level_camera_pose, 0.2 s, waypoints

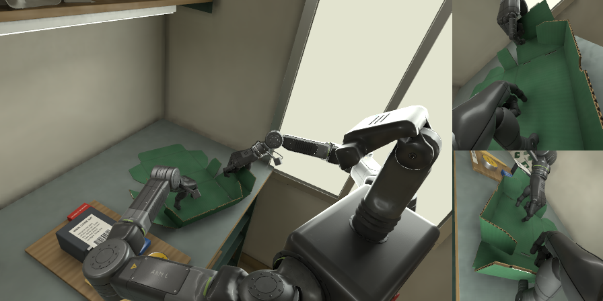R 137 724 827, -16 99 1, -94 -15 -30, 32, tips 15 14 108, 16 77 107, 6 44 74, -10 40 66, -21 39 60. L -41 757 702, 0 100 2, -48 2 -88, 42, tips 11 -9 120, 15 -88 123, 6 -44 75, -10 -40 66, -21 -39 60. Base. Camera 1621, 8 58 81, 99 -14 0
R534681457484599501406485470032t500500500i500500500m500500500r500500500l500500500 L490689426500600502452502412042t500500500i500500500m500500500r500500500l500500500 B500500500

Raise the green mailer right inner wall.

R527676451483599500406484471016t503508496l500499500 L490693425500600500452500412044t502500500i501495501m500500501r500499500
